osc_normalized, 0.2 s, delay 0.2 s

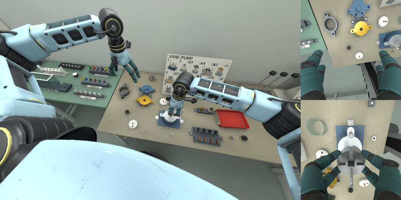R 419 4 930, -1 0 -100, -98 -21 1, 39, tips 19 -27 130, 19 29 131, -19 28 131, -19 -27 131. L 433 287 1090, 0 0 -100, 0 -100 0, 112, tips 19 66 131, 19 -66 131, -19 -66 131, -19 66 131. Base. Head 21 57. Camera 120 27 1446, 51 20 -84, 37 -93 0

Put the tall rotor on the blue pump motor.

[0.003, 0.001, -0.108, 0.003, -0.009, 0.013, 0.56, 0.000, 0.000, 0.000, 0.000, 0.000, 0.000, 0.000, 0.000, 0.000, 0.000, 0.000, 0.000, 0.000, 0.000, 0.000, 0.000, 0.000, 0.000, -1.00, 0.000, 0.000, 0.000, 0.000, 0.000, 0.000, 0.000, 0.000, 0.000, 0.000, 0.000, 0.000, 0.000, 0.000, 0.000, 0.000, 0.000]
